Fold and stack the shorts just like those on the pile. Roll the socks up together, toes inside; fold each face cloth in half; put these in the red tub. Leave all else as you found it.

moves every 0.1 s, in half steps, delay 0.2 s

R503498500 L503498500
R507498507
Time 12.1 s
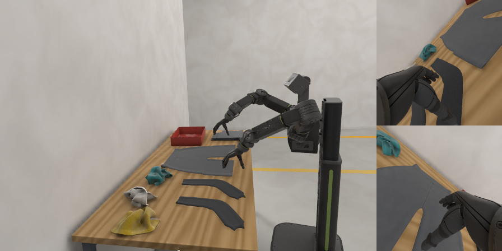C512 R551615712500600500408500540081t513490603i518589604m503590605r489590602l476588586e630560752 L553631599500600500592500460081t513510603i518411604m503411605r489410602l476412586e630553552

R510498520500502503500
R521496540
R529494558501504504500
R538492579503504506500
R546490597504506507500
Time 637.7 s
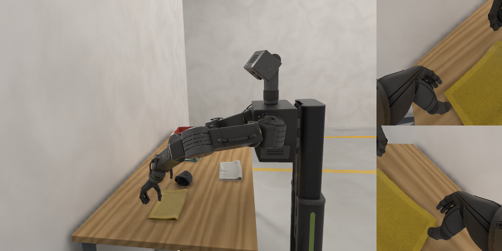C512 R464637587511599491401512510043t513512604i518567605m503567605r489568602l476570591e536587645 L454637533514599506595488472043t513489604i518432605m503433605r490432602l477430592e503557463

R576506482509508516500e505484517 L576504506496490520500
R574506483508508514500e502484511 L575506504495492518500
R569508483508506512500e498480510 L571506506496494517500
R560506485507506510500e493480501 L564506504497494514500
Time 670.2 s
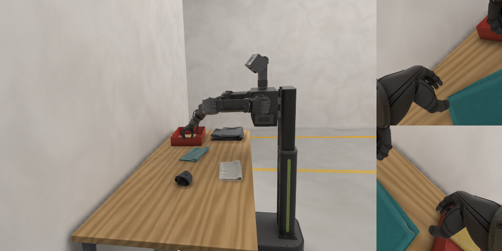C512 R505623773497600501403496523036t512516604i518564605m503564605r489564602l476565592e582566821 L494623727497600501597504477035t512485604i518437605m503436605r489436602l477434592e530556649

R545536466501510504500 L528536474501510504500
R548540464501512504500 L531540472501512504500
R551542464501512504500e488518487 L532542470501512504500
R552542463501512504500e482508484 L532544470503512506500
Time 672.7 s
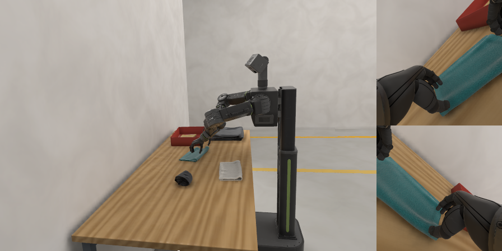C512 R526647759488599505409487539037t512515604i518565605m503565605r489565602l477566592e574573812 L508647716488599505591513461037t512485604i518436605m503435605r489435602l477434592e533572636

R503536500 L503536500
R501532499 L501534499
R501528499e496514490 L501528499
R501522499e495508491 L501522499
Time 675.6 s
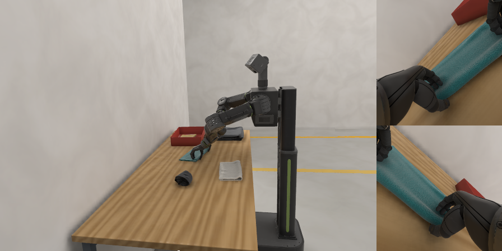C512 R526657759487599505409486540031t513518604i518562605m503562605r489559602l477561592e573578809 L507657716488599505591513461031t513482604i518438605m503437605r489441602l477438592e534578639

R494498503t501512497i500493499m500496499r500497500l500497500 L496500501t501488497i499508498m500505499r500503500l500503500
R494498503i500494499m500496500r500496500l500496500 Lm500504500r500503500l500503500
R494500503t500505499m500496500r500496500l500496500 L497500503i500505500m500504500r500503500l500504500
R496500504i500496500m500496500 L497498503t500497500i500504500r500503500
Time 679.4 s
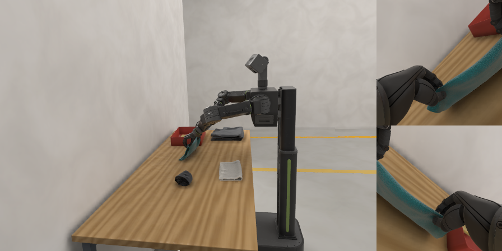C512 R509634766483598507408481535004t513534603i518550605m504550605r489545603l477547592e574563814 L491634722482598507592520465003t515466603i518451605m504450605r489455602l477454592e531565641

R454440512501492507500 L466440507503492506500
R453442511503492506500 L466442507501492507500m500504498
R453442511503492506500e497470494 L466444504501492507500
R451444509501490507500e496470493 L466444504501490507500e497474514
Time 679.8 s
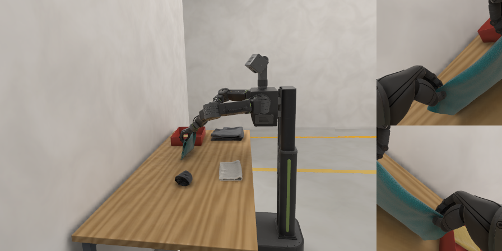C512 R501625768479597507408477531004t514534603i518550605m504550605r489545603l477547592e574558814 L486625724478597508592523469003t514466603i518450605m504450605r489455602l477454592e531560643

R449444509501490507500 L466446504503490506500e498474515
R447444508501490507500 L463444504503490506500e498472515
R447450508501492507500 L463450504503492506500e498476518
R446450509502492509500 L460450504501492507500e498482518
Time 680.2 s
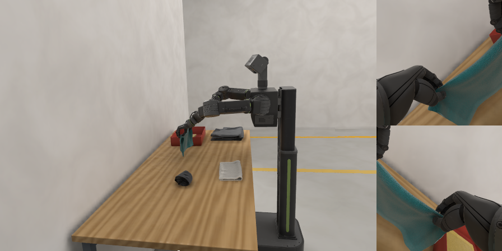C512 R493616769475597507407474527004t514534603i518550605m504550605r489545603l477547592e574554813 L480616724475597507593526473003t514466603i518450605m504450605r489455602l477454592e531556644

R444452508502492509500 L457454504502492509500e498488518
R442454508502490509500 L457454504502490509500e498488521
R442456508502490509500 L457456504502490509500
R446460506501492507500 L459460503501492507500
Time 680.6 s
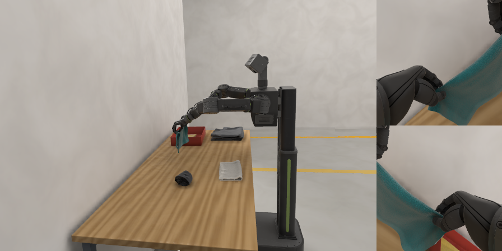C512 R484609771471596507407471522003t514534603i518550605m504550605r489545603l477547592e572551811 L473609725471596507593530478003t514465603i518450605m504450605r489455602l477454592e530554647

R452466504501492507500 L463466501501492507500
R462472503 L470474500
R472480502501496504500 L479480501501496504500
R483486502 L487486501
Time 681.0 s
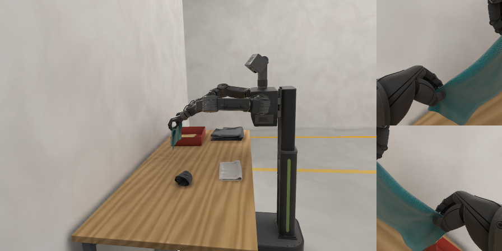C512 R475603772468595506407467518003t514534603i518550605m504550605r489545603l477547592e570550808 L466603726468594506593533483003t514465603i518450605m504450605r489455602l477454592e530552650

hold
hold
hold
hold
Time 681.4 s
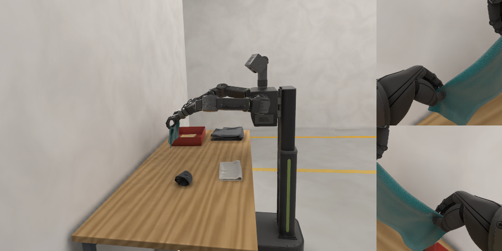C512 R471601772467594506407466516003t514534603i518550605m504550605r489545603l477547592e569550807 L464601726466594506593534484003t514465603i518450605m504450605r489455602l477454592e530552650

hold
hold
B500498500
B501491500
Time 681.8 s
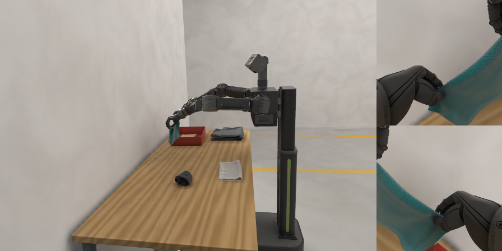C512 R471601772467594506407466516003t514534603i518550605m504550605r489545603l477547592e569550807 L464601726466594506593534484003t514465603i518450605m504450605r489455602l477454592e530552650

B501482500
B502472500
R505500509 B502463500
B503454500
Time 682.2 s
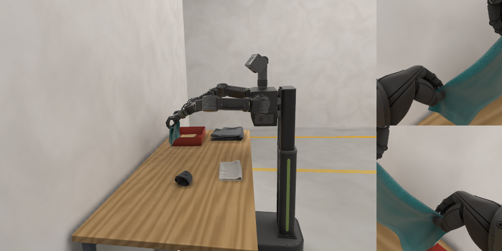C512 R472601776467594507407466516003t514534603i518550605m504550605r489545603l477547592e571550814 L464601730466594507593534484003t514465603i518450605m504450605r489455602l477454592e531552657

L503498503 B503447501
B504442501
B504438501
B504435500
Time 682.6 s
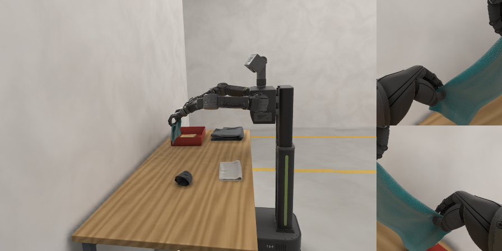C512 R476601796467594506407466516003t514534603i518550605m504550605r489545603l477547592e574550835 L468601750466594506593534484003t514465603i518450605m504450605r489455602l477454592e535552678

B504434500
B505434500
B505435500
B504438501
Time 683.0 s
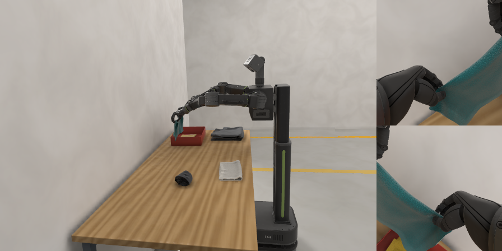C512 R480601824467594506407466516003t514534603i518550605m504550605r489545603l477547592e578550863 L472601778466594506593534484003t514465603i518450605m504450605r489455602l477454592e539552706

B503442501
B503448500
B503455500
B503463500
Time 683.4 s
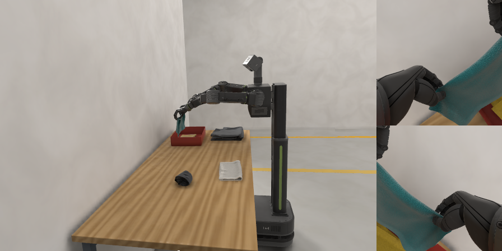C512 R484601850467594506407466516003t514534603i518550605m504550605r489545603l477547592e582550888 L476601804466594506593534484003t514465603i518450605m504450605r489455602l477454592e544552731

B502471500
B501481500
B500491500
hold
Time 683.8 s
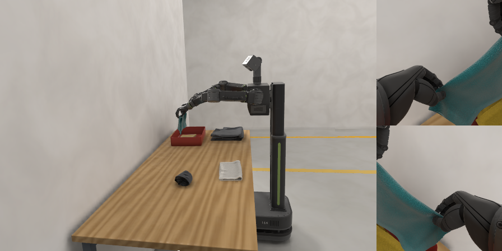C512 R486601864467594506407466516003t514534603i518550605m504550605r489545603l477547592e584550900 L478601818466594506593534484003t514465603i518450605m504450605r489455602l477454592e546552743

hold
hold
hold
hold
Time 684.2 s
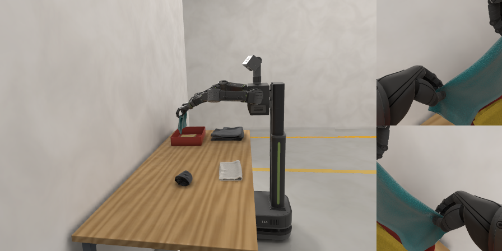C512 R487601864467594506407466516003t514534603i518550605m504550605r489545603l477547592e584550901 L479601818466594506593534484003t514465603i518450605m504450605r489455602l477454592e546552744

hold
hold
hold
hold
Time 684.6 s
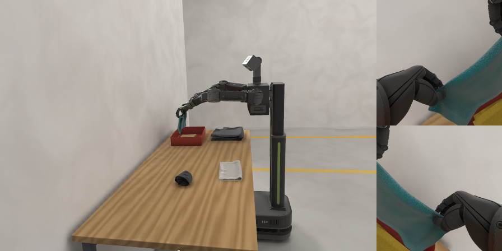C512 R487601865467594506407466516003t514534603i518550605m504550605r489545603l477547592e584550901 L479601819466594506593534484003t514465603i518450605m504450605r489455602l477454592e546552744

hold
hold
hold
hold
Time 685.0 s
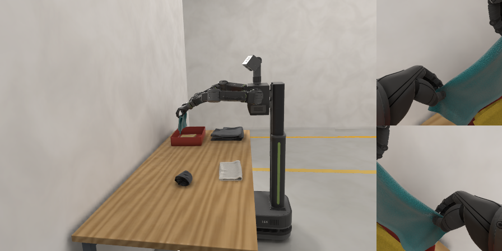C512 R487601865467594506407466516003t514534603i518550605m504550605r489545603l477547592e584550901 L479601819466594506593534484003t514465603i518450605m504450605r489455602l477454592e546552744

hold
hold
hold
hold
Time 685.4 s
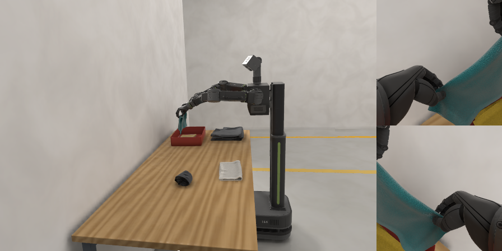C512 R487601865467594506407466516003t514534603i518550605m504550605r489545603l477547592e584550901 L479601819466594506593534484003t514465603i518450605m504450605r489455602l477454592e546552744

hold
hold
hold
hold
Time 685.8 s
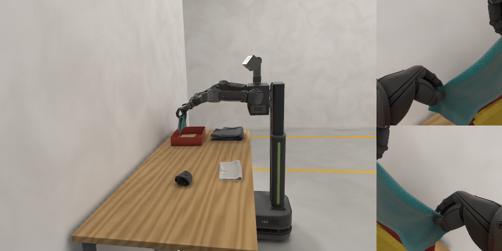C512 R487601865467594506407466516003t514534603i518550605m504550605r489545603l477547592e584550901 L479601819466594506593534484003t514465603i518450605m504450605r489455602l477454592e546552744

hold
hold
hold
hold
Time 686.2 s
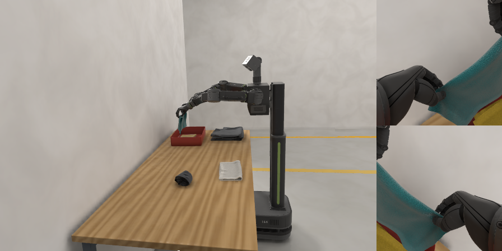C512 R487601865467594506407466516003t514534603i518550605m504550605r489545603l477547592e584550901 L479601819466594506593534484003t514465603i518450605m504450605r489455602l477454592e546552744

hold
hold
hold
hold
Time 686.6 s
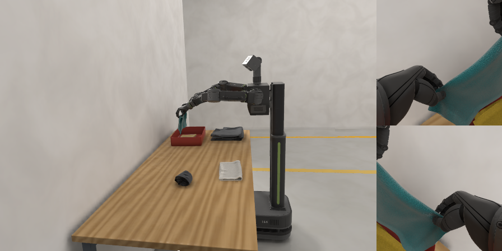C512 R487601865467594506407466516003t514534603i518550605m504550605r489545603l477547592e584550901 L479601819466594506593534484003t514465603i518450605m504450605r489455602l477454592e546552744

hold
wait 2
R499500501 L499500501
R493504504 L493504504
R487508507 L486508505
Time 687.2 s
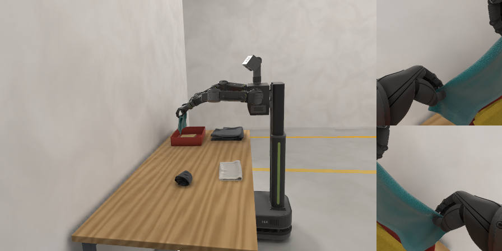C512 R486601865467594506407466516003t514534603i518550605m504550605r489545603l477547592e584550901 L479601819466594506593534484003t514465603i518450605m504450605r489455602l477454592e546552744

R481512509500502503500 L480512508
R474516510 L473516509500502503500
R470520511 L468520510
R468526513500502503500 L466526510
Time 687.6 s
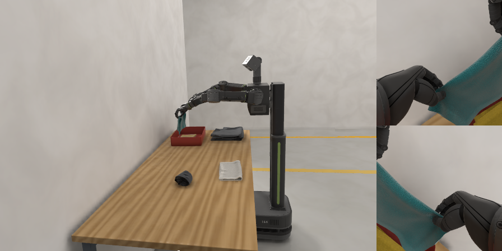C512 R483603866466594506408465516003t514534603i518551605m504550605r489545603l477547592e583551899 L476603820466594506593534484003t514465603i518450605m504450605r489455602l477454592e545554746

R468528513 L467530511501502501500
R471534513500502503500 L470534509501502501500
R474536510 L473536509
R477540508 L476538506500502503500
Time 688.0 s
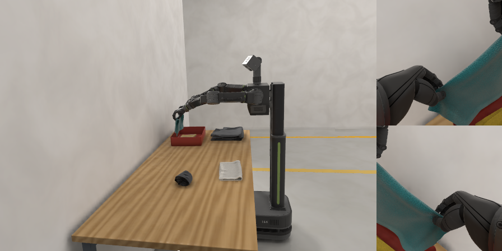C512 R478607869465594506408465517003t514534603i518551605m504550605r489545603l477547592e580555896 L470608822465594507592535483003t514465603i518450605m504450605r489455602l477454592e545558751

R479540506501502504500 L477540505
R481542503e483532470 L481542503501500504500e500528533
R483544502 L483544502
R487546501 L489546502
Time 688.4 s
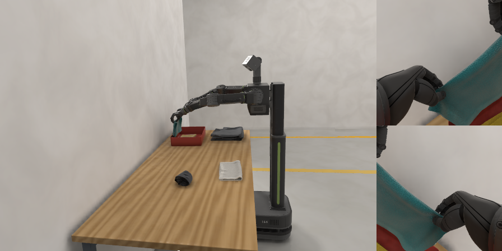C512 R474614870464593507409464518003t514534603i518551605m504550605r489545603l477547592e578560893 L466614823465593507592536482003t514465603i518450605m504450605r489455602l477454592e545562755

R492546500501500501500 L492546500500500503500
R499548499 L499548499
R506546497 L506548497
R516546496 L516546496
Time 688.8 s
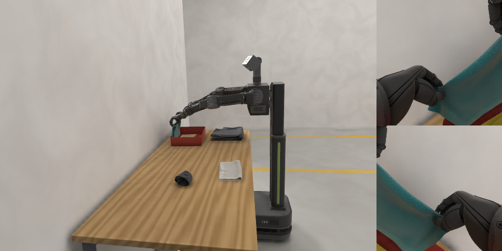C512 R472621870464593507409463518003t514534603i518551605m504550605r489545603l477547592e576565889 L464622824463593507591537483003t514465603i518450605m504450605r489455602l477454592e545567758

R524540497 L523540495
R533536494 L531534493
R538530495 L539530492
R541530492e511514517 L541528492
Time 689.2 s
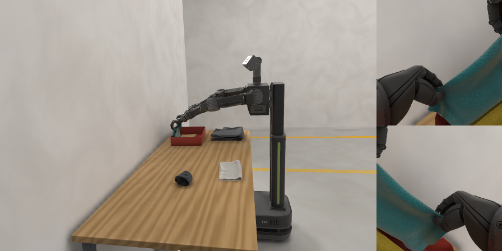C512 R474628870463593507409463518003t514534603i518551605m504550605r489545603l477547592e577570890 L466629823463593507591538482003t514465603i518450605m504450605r489455602l477454592e546571757

R540530493e512510516 L541530492500500497500
R539532492500500497500 L539532492
R537534493499500496500 L537534493499500496500
R536534494 L536536494499500496500e503512494
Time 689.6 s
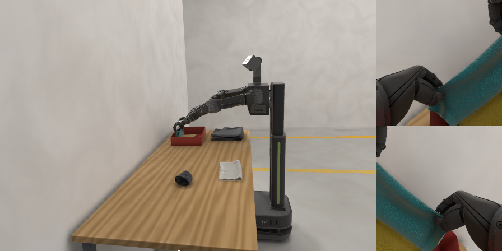C512 R480633868463593507409463518003t514534603i518551605m504550605r489545603l477547592e580571894 L472633822464593507591537483003t514465602i518450605m504450605r489455602l477454592e546573754

R536536492499498496500 L534536493499500496500
R536534494499500496500 L536534492500500494500
R537534493499500493500 L536534492499500493500
R537534493499500493500 L537534493499500493500
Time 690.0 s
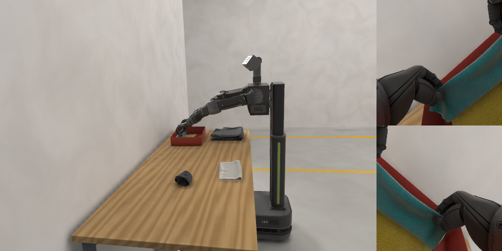C512 R485639867466594507408465518003t514534603i518551605m504550605r489545603l477547592e581574896 L477639821466594507592535482003t514465603i518450605m504450605r489455602l477454592e546575752

R537532493499500493500 L537534493499500493500
R537532493499500493500 L538532495499500493500
R538530495499500493500 L539530492499500493500
R540530493498500491500e505506506 L540528493498500491500
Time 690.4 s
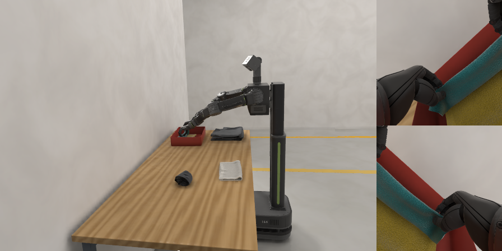C512 R491645867469595506407468518003t514534603i518551605m504550605r489545603l477547592e583576898 L483645820469595506593531482003t514465603i518450605m504450605r489455602l477454592e547577750

R541526492499500490500 L540528490498500491500e502506496
R539524492498500489500 L539524492499500490500
R534518493499500490500 L534520493499500490500
R528514496498500491500 L530514494498500491500
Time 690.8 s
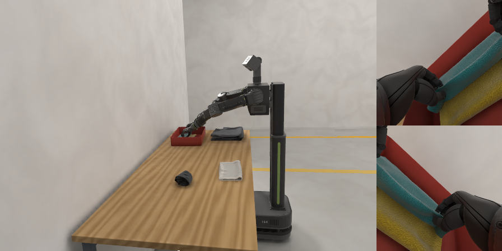C512 R497649865474596505405473518003t514534603i518550605m504550605r489545603l477547592e584577899 L489649819474596505595527482003t514465603i518450605m504450605r489455602l477454592e547579749

R523510495 L523510495
R516506496499500496500 L516504496499500496500
L509502498
hold
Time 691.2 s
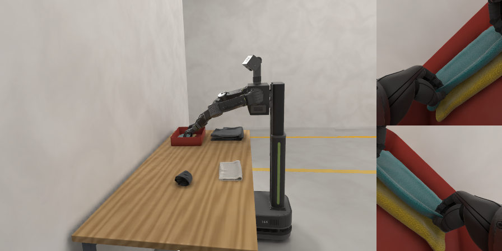C512 R501651865477597504404477519004t514534603i518550605m504550605r489545603l477547592e585577900 L493652818477597504596523482003t514466603i518450605m504450605r489455602l477454592e547579748

hold
hold
R504496499500500497500 L504496499499500499500
R506496500499500496500 L507496499499500496500
R507496499499498493500t500506498i499494498m500498499r500501500l500501500 L507496499499500493500t500494498i499505498m500503499r500498500l499498500
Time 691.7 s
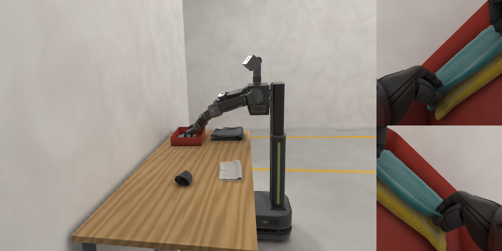C512 R501652865478598504404478519004t514534603i518550605m504550605r489545603l477547592e585577900 L493652818478598504596522482003t514466603i518450605m504450605r489455602l477454592e547579748

R508496500499498493500t499498501i499499500m500501500r500506500l500506500 L507496499499500493500t499502501i500500499m500499500r500494500l500495500
R510496499499498493500t499492501i500503500m500504500r500507499l500507500 L509496498499500493500t499509502i500496500m500497500r500493500l499492500
R510496499499500493500t499492501i500502500m500503500r500507499 L509496498498500491500i500497500r500493500
R509496498498500491500t499489501i500506500m500506500r500508500l500507500 L509496498498498491500t499512501i500494501m500494500r500492500l500492500
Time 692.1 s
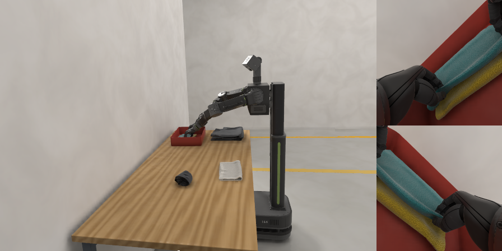C512 R502651865482598504403481518007t513531604i517551605m504551605r489549602l477551592e585575901 L494651818482598503597519482007t513468604i518449605m503449605r489451602l477449592e547578748

R509494498498500491500t500495501i500502500m500502500r500504500l500504500 L510494499498498491500t499504500i500498500m500498500r500497500l500497500
R509494498498498491500t500494500i500506500m500506500r500506500l500507500 L510494499499498493500t500506500i500495500m500495500r500494500l500494500
R509494498499498490500t500498500i500502500m500502500r500502500l500503500 L510494499500500492500t500501500i500498500m500499500r500498500l500498500
R510496499t500495500i500506500m500506500r500506500l500506500 L509496498500500492500t500506500i500494500m500494500r500493500l500493500
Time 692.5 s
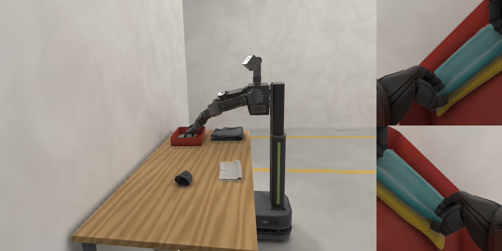C512 R504651864486599502403486518021t513522605i518555605m503556605r489556602l477557592e585574901 L495651818486599502597514482020t512477604i518445605m503444605r489444602l477443592e547577748

R509496498500500492500t500498500i500502500m500502500r500502500l500502500 L509496498499500490500t500502500i500498500m500498500r500498500l500498500
R509492498498500491500t500496500i500504500m500504500r500504500l500504500 L509492498498500491500t500505500i500496500m500495500r500496500l500495500
R509490498498500491500t500498500i500501500m500501500l500502500 L507490499498500491500t500502500i500499500m500498500r500499500l500499500
R510488499498500491500t500497500i500503500m500503500r500503500l500503500 L510488499498500491500t500503500i500497500m500497500r500497500l500497500
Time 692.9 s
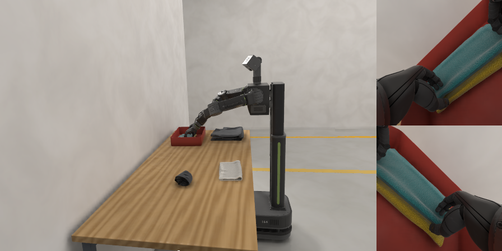C512 R505650864491600502402491518029t512519604i518560605m503560605r489560602l477562592e585572901 L497650818491600502598509482028t512481605i518440605m503440605r489440602l477438592e547576747

R510488499499500493500 L510488499499500493500
R510486499500500492500t500498500i500502500m500502500r500502500l500502500 L510486499499500493500t500502500i500498500m500498500r500498500
R509484498500500492500 L509484498499500493500e497484500
R507476499499500493500e496478498 L506478497499500493500i500499500e496480501
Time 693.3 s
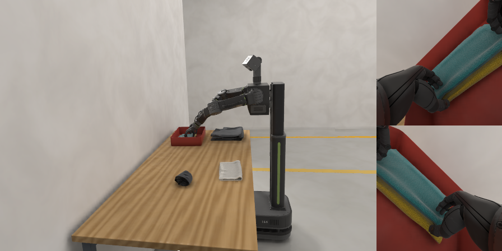C512 R506649864495600501402495518034t512516604i518563605m503563605r489563602l477565592e585570901 L498649818495600501598505482034t512484605i518437605m503437605r489437602l477435592e546575747

R506470497e499472501 L506470497
R506464500 L504462499
R504460499500500497500 L504458499500500497500
R504458499 L504458499
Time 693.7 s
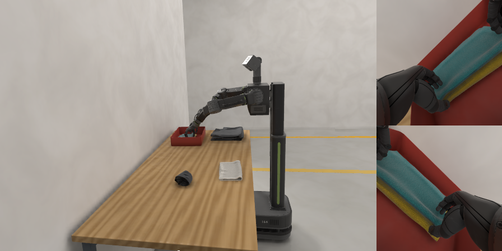C512 R507645864498600500402498518035t512516604i518563605m503563605r489564602l476566592e584567902 L499645817498600500598502482036t512485605i518437605m503436605r489436602l477435592e546571747

R504456499 L504458499
R504454499 L504454499
R504450499 L506452497
R504448499500500503500 L504448499500500503500
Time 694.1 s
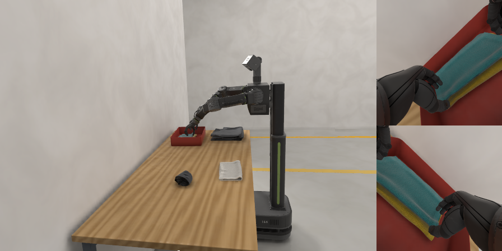C512 R507638864499600500402499518035t512516604i518563605m503563605r489564602l476566592e585563903 L499638817499600500598501482036t512485605i518436605m503436605r489436602l477435592e546567745

R506448497 L504448499
R504446499500500503500 L504448499500500503500
R506448497e505472506 L504446499500500503500e497468494
R504446499500500503500e508466506 L506446497500500503500
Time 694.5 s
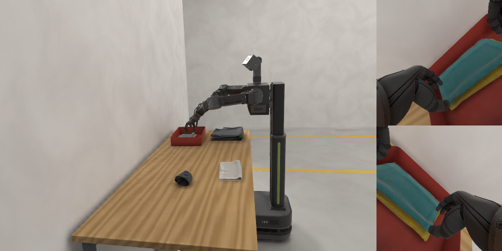C512 R508630864498600500402498518035t512516604i518563605m503563605r489564602l476566592e587559905 L499631817498600501598502482036t512485605i518436605m503436605r489436602l477435592e545564743

R506450497 L506448497500500503500
R504462499500500503500 L504462499
hold
R503490500
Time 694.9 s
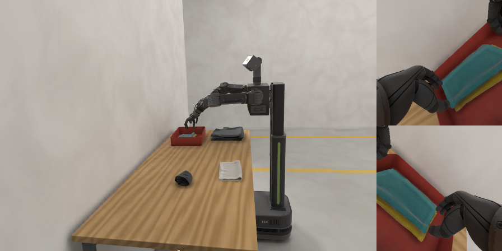C512 R508623864497600500402497518035t512516604i518563605m503563605r489564602l476566592e588554906 L500623817497600500598503482036t512485605i518436605m503436605r489436602l477435592e546559742

hold
hold
R501498499
hold
B499503500
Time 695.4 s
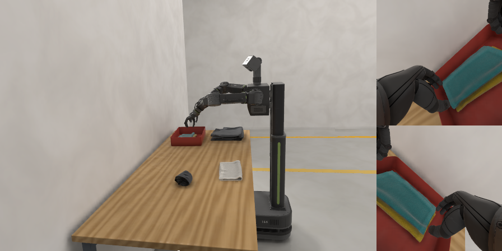C512 R508622864497600500402497518035t512516604i518563605m503563605r489564602l476566592e588554906 L500622817497600500598503482036t512485605i518436605m503436605r489436602l477435592e546559742

B497508500
B494514500
B491520500
B489526500
